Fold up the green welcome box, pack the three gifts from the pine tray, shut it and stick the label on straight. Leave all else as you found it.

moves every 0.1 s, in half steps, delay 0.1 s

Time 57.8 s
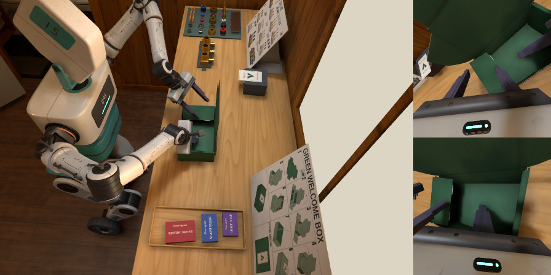C555 R496755427529583548496551414000e437675336 L502736458559581499452533419075e444654526

L499526515510500512500
L500516504506500510500e506496483
L501504498503498508497
L498506499493490510500
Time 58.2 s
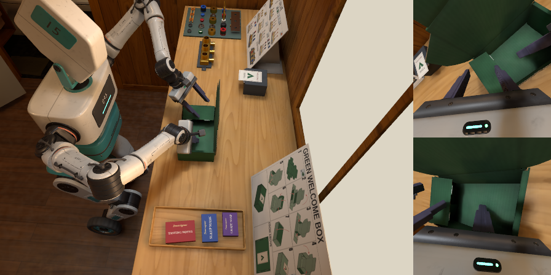C555 R496755427528583548496551414000e437675336 L502737458554584498451530418075e444654526

L496510503483482511495
L495512504478478511500
L496512507476476512497
L495512504475476514500
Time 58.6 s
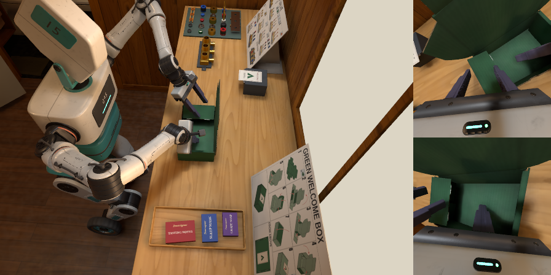C555 R496755427528583548496551414000e437674336 L501738458547588494460515409067e444656529

L495512504475476514491
L495512502477474515500
L494512504480474517491
L493512501482474518500
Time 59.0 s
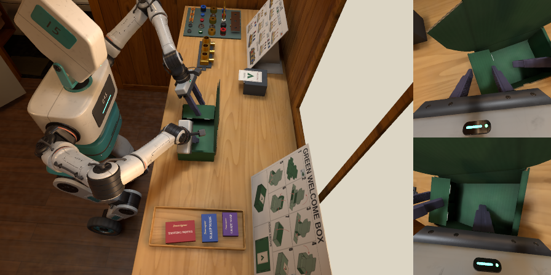C555 R496755427528583548496551414000e437674336 L500739459541590486476496403058e444660535

L494512499482476518497
L494510495477482515500e494518524
L494508490470490509500e487526538
L497504487470496505500
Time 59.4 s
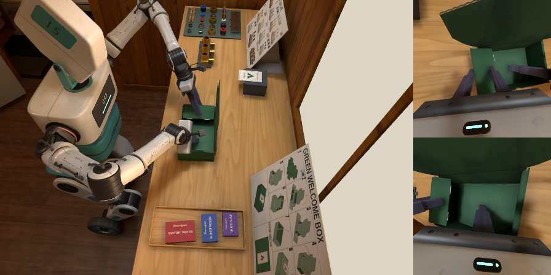C555 R496755427528583548496551414000e437675336 L499741458533592478494479402048e444664539

L499500488474500502500
L500500487475500501500
L502500487475500501500
L502500492484500501500
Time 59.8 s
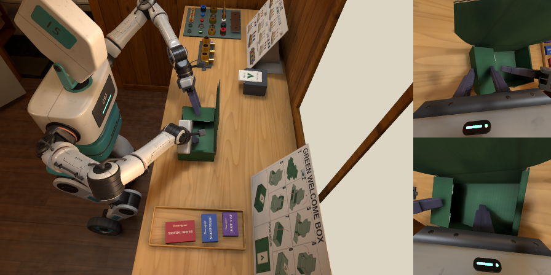C555 R496755427528583548496551414000e437675336 L498741456532586460497459409048e441670547

hold
hold
hold
L502508496513500497496
L502514496527500496493
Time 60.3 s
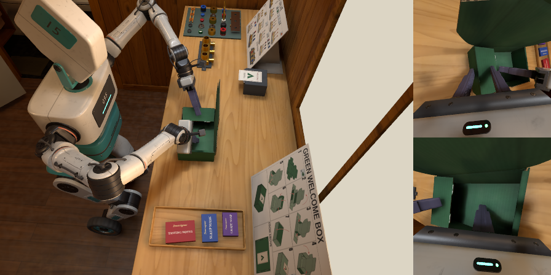C555 R496755427528583548496551414000e437675336 L498741455531583454497453412048e440673550

L501516498531498496500
L502518501531498496500
L503522499530498493508e519460438
L502524501530502491521e517464437
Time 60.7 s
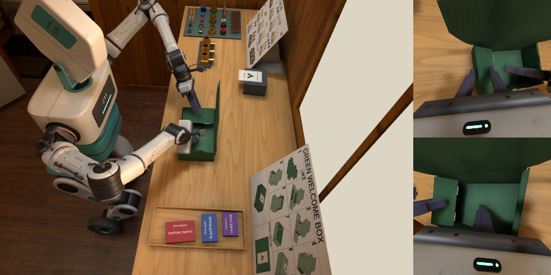C555 R496755427528583548496551414000e437675336 L498743455535590474497473404042e444665539

L502516505535520484500e510470449
L501506512541538481534e504474457
L506496510541546481500e500476462
L512490508541544481500
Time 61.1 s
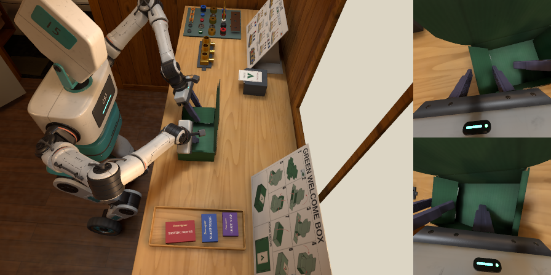C555 R496755427528583548496551414000e437675336 L498746456542590491485497401060e447658528

L516488508543544482500
L517486506542540484500
L511490505526524489500
hold
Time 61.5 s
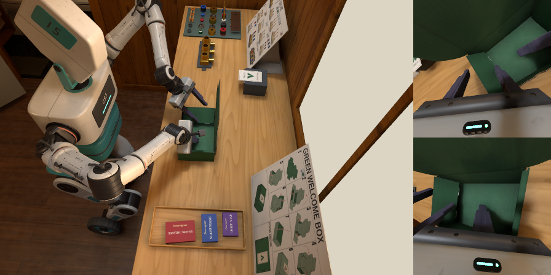C555 R496755427528583548496551414000e437675336 L501743458554584504453535419076e446653520

hold
L502502501
L503500499504504500500
L505496496521518495500
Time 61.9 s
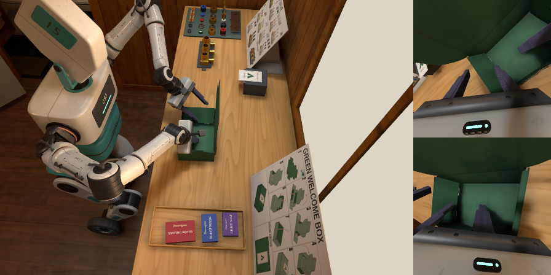C555 R496755427528583548496551414000e437675336 L501742458556583505451538422076e446652519

L508492493538534488500
L512490490544538489500e498480447
L516494490539534493500e498484452
L513506493523520498500
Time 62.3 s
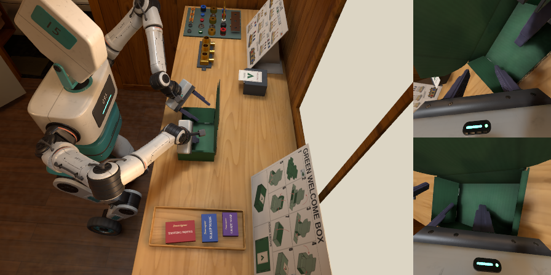C555 R496755427528583548496551414000e437675336 L503741456563577511440557444076e446650511

L505520498509508500500
L501524503506506501500
L498522504508508502500
L496518507514516503500
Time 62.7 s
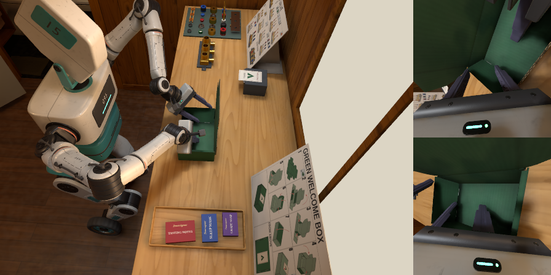C555 R496755427528583548496551414000e437675336 L504743455565575513435564459076e447650506

L497518510521524507500e508512506
L497518510525526508500e515520514
L497516510525526508500
L499514511520522508500
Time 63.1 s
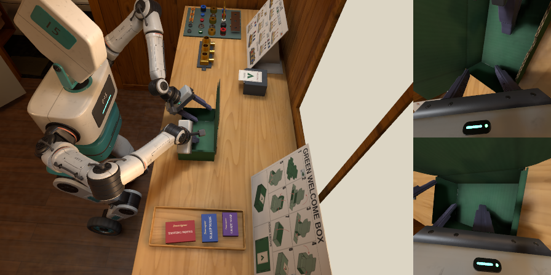C555 R496755427528583548496551414000e437675336 L503744456566574514429567478077e448651507

L498514508516518508500
L498514508
L498516508
L498520508503502504497
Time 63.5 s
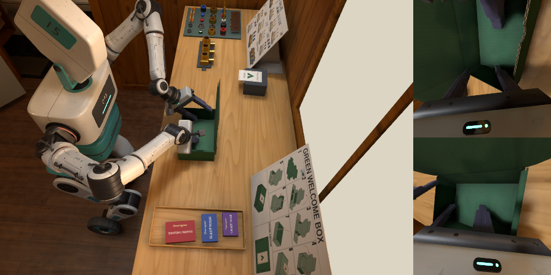C555 R496755427528583548496551414000e437675336 L503744456566574513426567494077e448651508

L498524508503502504496
L498530508503502504509
L498534508
L496538507502500510500
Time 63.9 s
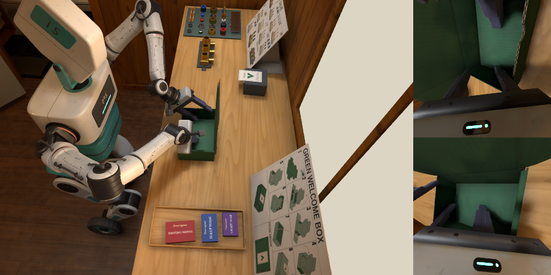C555 R496755427529583548497551414000e437675336 L503745456567573513427568495075e449652507

L496540507
hold
L496536507499498511497
L498536499497486510500
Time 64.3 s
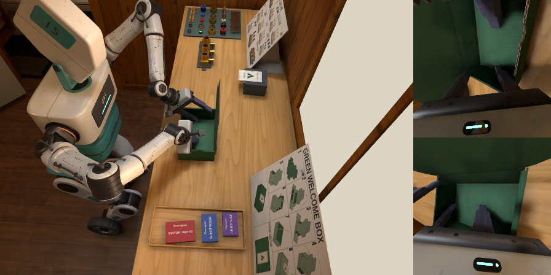C555 R496755427529583548497551414000e437675336 L503745456568572514428569496076e449652506

L497536492497476510500
L496538494497480510496
L496536495497492510508
L494536499495498513500
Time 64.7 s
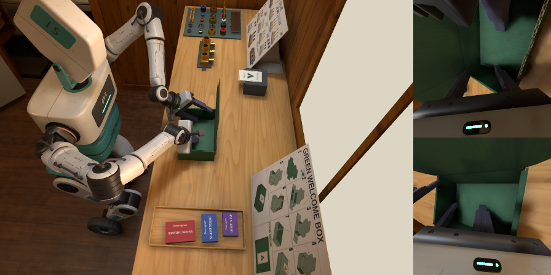C555 R496755427529583548497551414000e437675336 L504746455567571523430570488075e450653500

hold
hold
hold
L494534499
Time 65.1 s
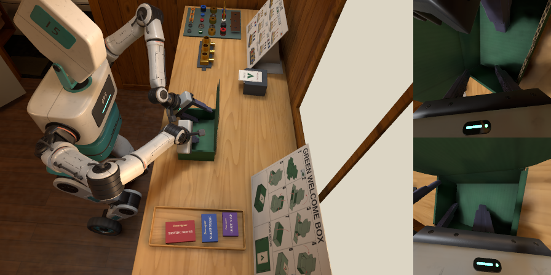C555 R496755427529583548497551414000e437675336 L504746455567571523430570488077e451653499

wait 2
R498486486 L494502499
R496460473495498502515 L495472497494498512493
R494434463487498498500 L494454490483492511495
R490420454480500499534e468448497 L493450483470484509487
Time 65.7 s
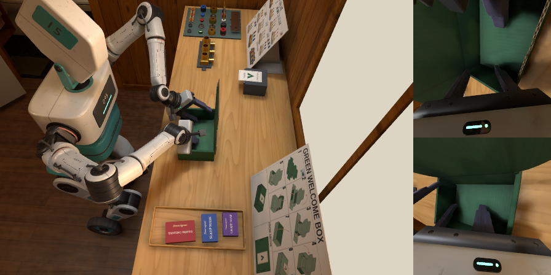C555 R496753425528584547496550414000e435673334 L503745455564573523427567488075e449652501

R494424438475500501500e465448498 L493462492455476513500e485496564
R496436421473500500540e463458492 L493470505445468515478
R495456405473500500520 L492470516443462515500
R497476393472498501518 L491466527446458517475
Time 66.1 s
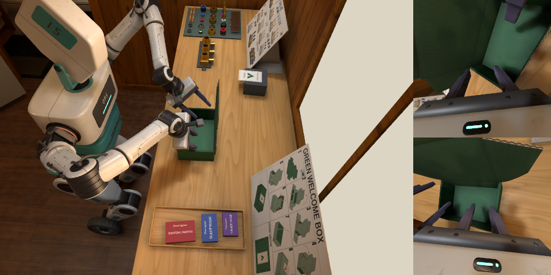C555 R494735411529590533497535406050e427663332 L502734454554584508427551455070e446651516

R500490387474498502500 L491464545454454519500
R500494386475498501514 L487462565463448524494
R505498386478498500500e470500475 L483462581473446527500
R511502387479500501510 L482462592479446527494
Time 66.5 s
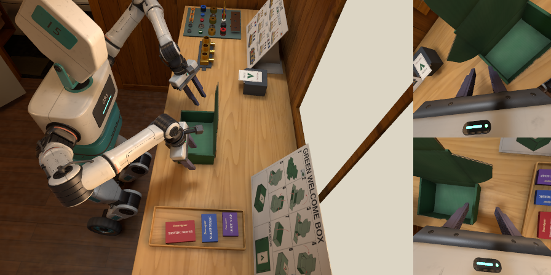C555 R493731387528595516498517401082e419663326 L499726463541591493445518419039e440656536

R522506392481500502500 L483464595483446529500
R536510399484498501503 L484464593485448528497e467508537
R552516408488498501500 L485470578490456524500
R564522416491500500500 L489478557493466519500
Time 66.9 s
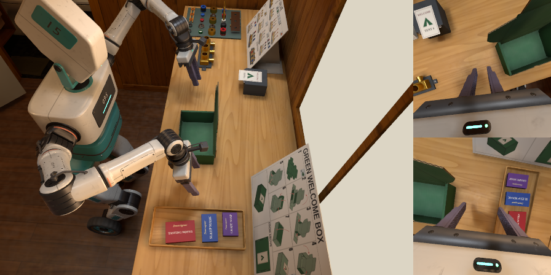C555 R498732364528596503499504400095e416665322 L495718483524597491480496402030e432659547

R572526425496500500500 L495490531497482510500
R576526431
R579526435 L499500502502500501500
R577526438499498497500
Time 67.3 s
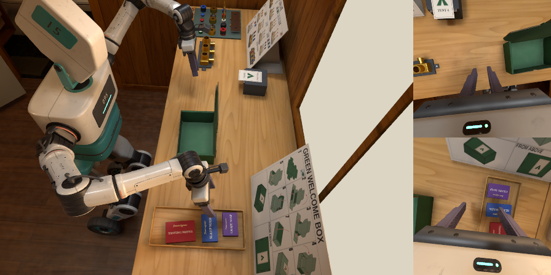C555 R513737346526596500500501400095e424671324 L494714491517598490496491401030e429660550

R566522451
R551516463
R528508481 L500502500
hold
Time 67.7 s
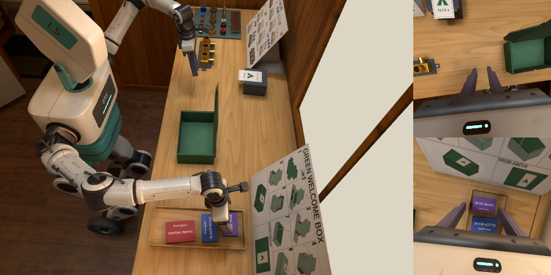C555 R527742335527596501501501400095e434678331 L494714491517598491496491400030e429660550

hold
L500500500
hold
hold
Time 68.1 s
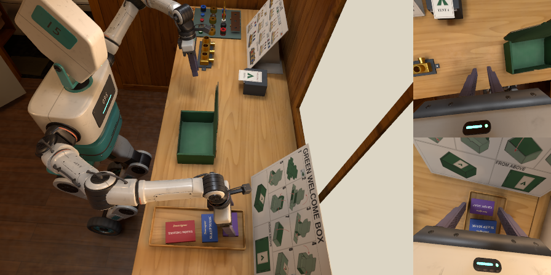C555 R528742334528596500501500400095e435678331 L494714491517598491496491400030e430660550

R501518476488500501500
R503536454479500501500
R502542465485500499500e503504499
R500532487494500499500
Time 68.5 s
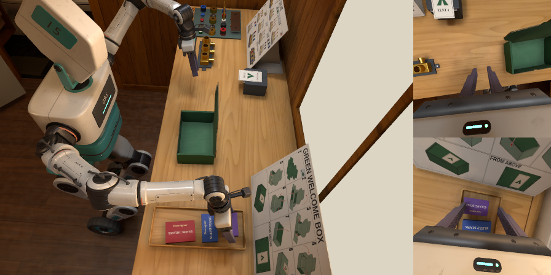C555 R528746329527596493501492400095e435679331 L494714491517598491496491400030e430660550

R498516490
R500506482
R500502478
R499500479
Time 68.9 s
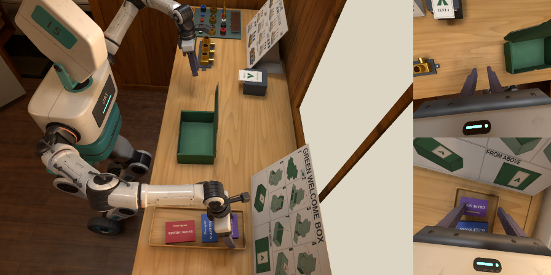C555 R528750326528596490501490401095e435680331 L494714491517598491496491400030e430660550

R500490487
R502480501
R501488530512500499500
R499506546521500499500
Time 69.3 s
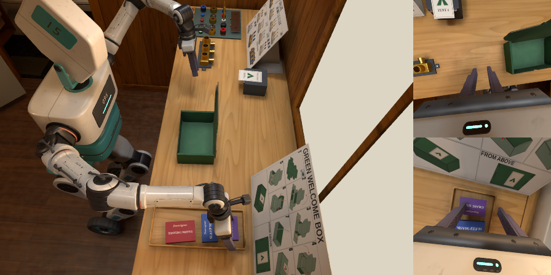C555 R529748323528596490501490401095e435680330 L494715491517598491496491400030e430660550

R500510531515500501500
R501504512
hold
hold
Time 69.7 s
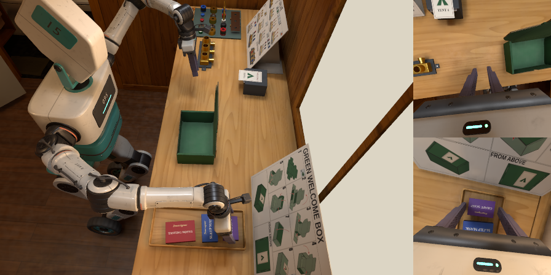C555 R528749330527596500501500400095e435681330 L494715491517598491496491400030e430660550

R499510502
R498520504
R499526502
R500524500
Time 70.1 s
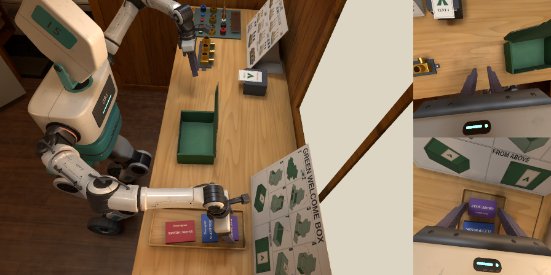C555 R528751330527596500501500400095e435682329 L494714491517598491496491400030e430660550

R500516500
hold
hold
R500500500500500500460
R500500500500500500460
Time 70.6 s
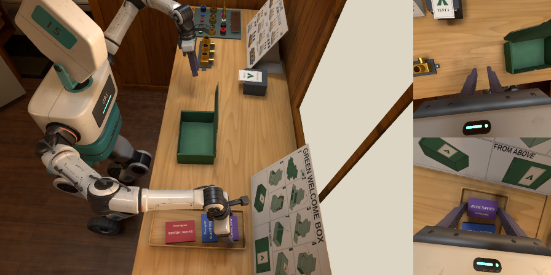C555 R528754330527596500501500400095e435683329 L494714491517598491496491400030e430660550

R500500500500500500460
hold
R500500500500500500490
R500500500500500500490
R500500500500500500490
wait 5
R500474500
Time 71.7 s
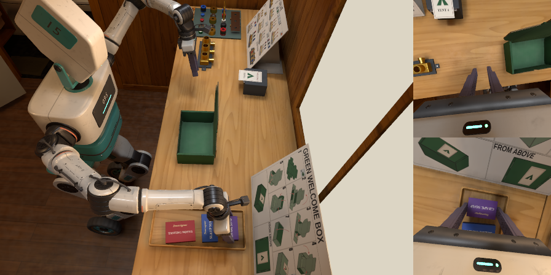C555 R528754330527596500500500400084e435683329 L494715491517598491496491400030e430660550

R498448504
R481430519
R459428535
R439440549
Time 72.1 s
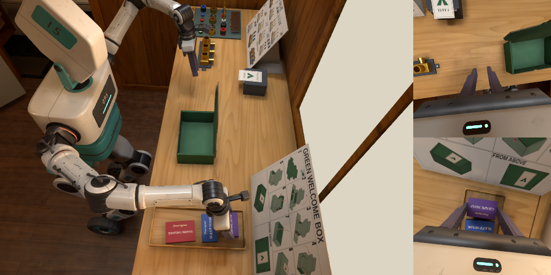C555 R528747331527596500500500400084e433679329 L494715491517598491496491400030e430660550

R427460559e445456472
R422474568502502501500
R422478572
R430482579
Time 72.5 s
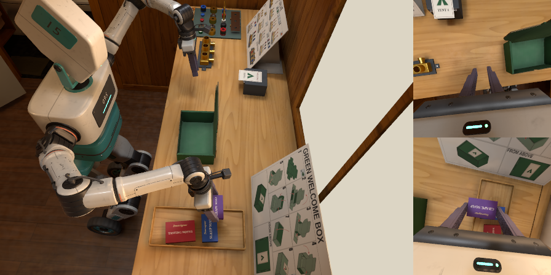C555 R514735342528596499500499400084e421669322 L494714491517598491496491400030e430660550

R441486589501500503500
R457490597
R469494603e517468536
R481496607e527466548
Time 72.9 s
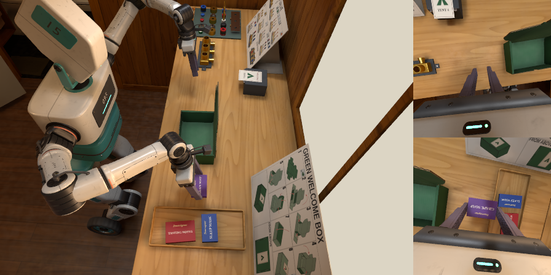C555 R499731363528596499499499400084e417664323 L494714491517598491496491400030e430660550

R490498607e534472556
R497500606e540478561
R503502607502502501500e542482567
R508502607e543484574
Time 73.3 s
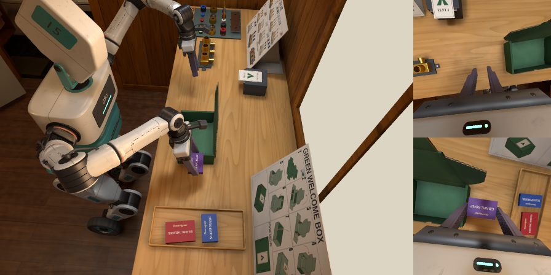C555 R496731387527596499499499400084e424657335 L494715491517598491496491400030e430660550

R508504607
R509502608
R508504607501500498500
R508504607
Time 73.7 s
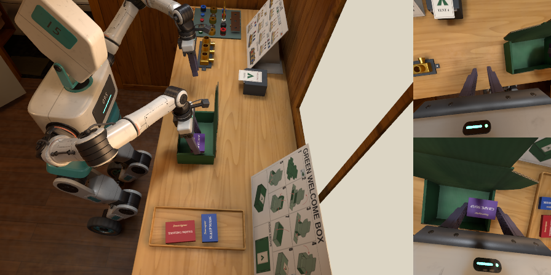C555 R498732411527596499498500400084e434655353 L494714491517598491496491400030e430660550

R505506604
R502510584
R496512561
R496506529
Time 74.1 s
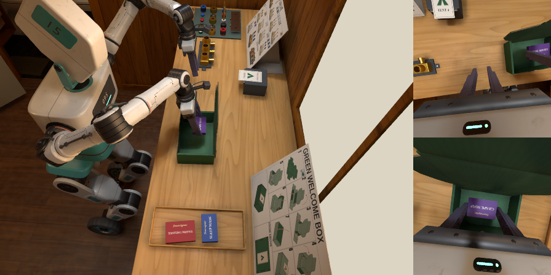C555 R499733433527596499498499400084e440656371 L494715491517598491496491400030e430660550

R500502509
hold
hold
R500516500
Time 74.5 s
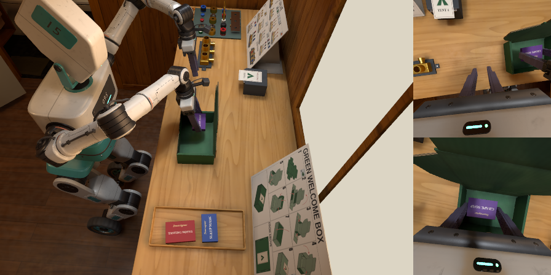C555 R498734437528596499498500400084e441657374 L494715491517598491496491400030e430660550

R500534500e504506505
R500554500e508512506
R500564500
R500564500
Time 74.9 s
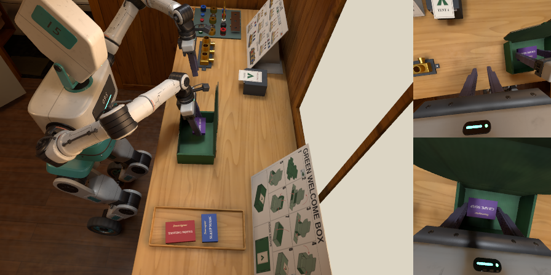C555 R498743437527596499498500400084e442659375 L494715491517598491496491400030e430660550

R500552500
R500536500
R500524500500500500510
R500512500500500500508
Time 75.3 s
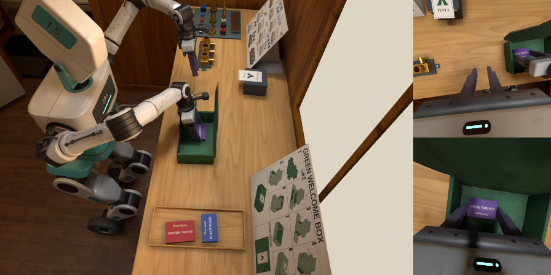C555 R499753437528596499498500400084e444663376 L494715491517598491496491400030e430660550

hold
hold
hold
hold
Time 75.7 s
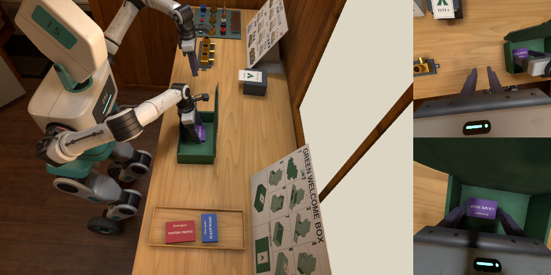C555 R499754437528596499498500400092e445664376 L494714491517598491496491400030e430660550

R500500500
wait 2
R500474500
R500444500
R500416496500502500500
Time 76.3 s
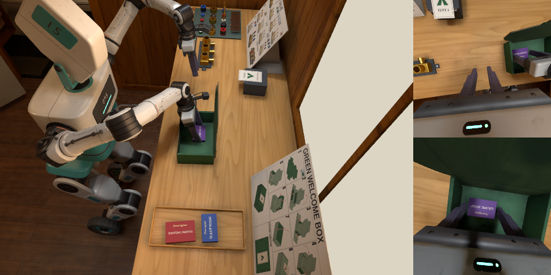C555 R499750437528596500498500400092e444663376 L494715491517598491496491400030e430660550

R498406486500506500497
R497424449500516500500
R494452411499526502500
R493476391499532502500e468474436
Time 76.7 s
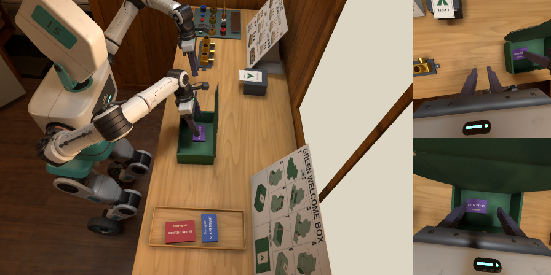C555 R498733429528596497490500401092e439656371 L494715491517598491496491400030e430660550

R493490386499536502492e467480438
R493496386499536502500e469488439
R494498385499536502496
R494498385498536499500
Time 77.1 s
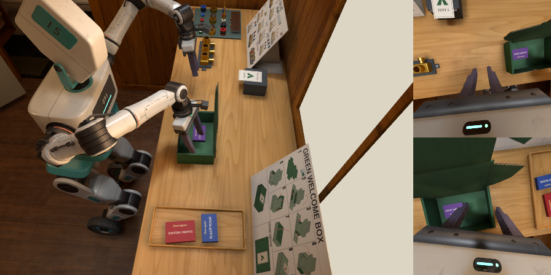C555 R497731404526596491464500407078e432652356 L494715491517598491496491400030e430660550

R493498386498536499497
R497502388499536502500e479516440
R500504390499538502500e486526443
R504506396497538501500e491532448
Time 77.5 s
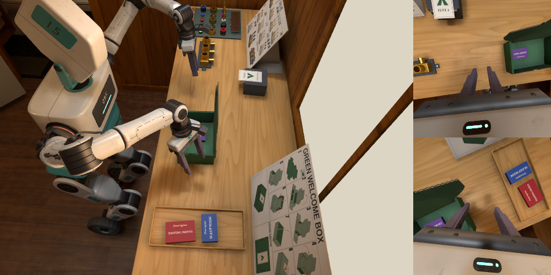C555 R496731379522596484439501420075e426653342 L494714491517598491496491400030e430660550

R507506403498538499496e492532458
R511510409500538500500e498534465
R514514415499538502500e504532475
R520516422497538501500e512528486
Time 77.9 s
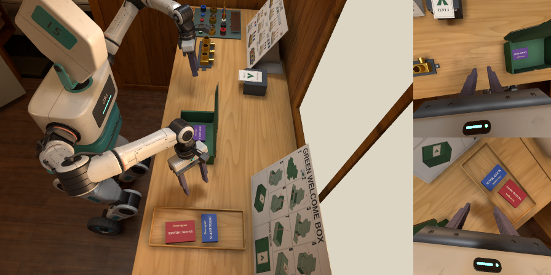C555 R498733358516596479419500441071e424660332 L494715491517598491496491400030e430660550

R524518431498538499500e518532491
R528520438498538499500e522530500
R530522441498538499500
R531522444498538499500
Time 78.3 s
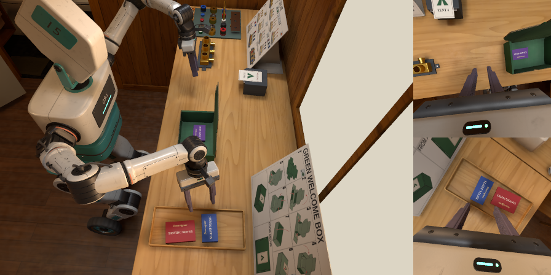C555 R503737343509596474405500468071e427667330 L494715491517598491496491400030e430660550

R530522446500536500500
R526518455500530500500
R519514467498522499500
R511506483
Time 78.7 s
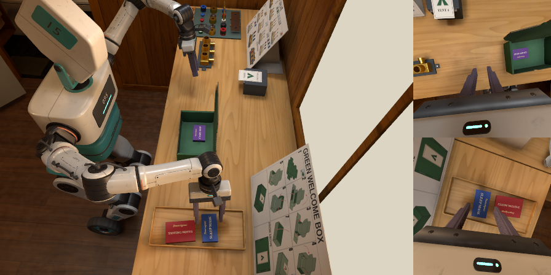C555 R508741333502596473400499490071e434672334 L494715491517598491496491400030e430660550

R503502495498504499500
hold
hold
hold
